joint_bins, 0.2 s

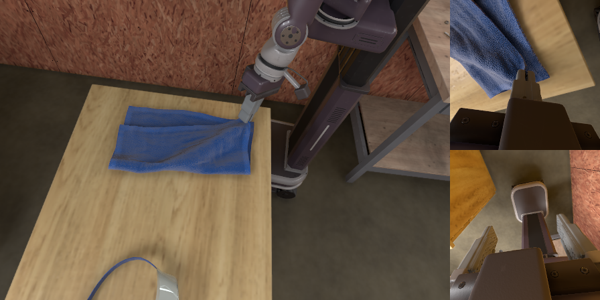R joints -35 17 -3 114 0 52 35, 350 13 1246, 0 0 -100, 0 -100 0, 94. L joints 60 -4 60 106 -57 0 -41, 227 470 1069, 16 27 -95, -60 -74 -31, 2. Torso joints 886. Camera 268 916 1635, -1 -51 -86, -98 -17 12

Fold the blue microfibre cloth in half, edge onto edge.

128 128 128 128 128 128 128 255 129 108 162 112 128 130 127 1 128
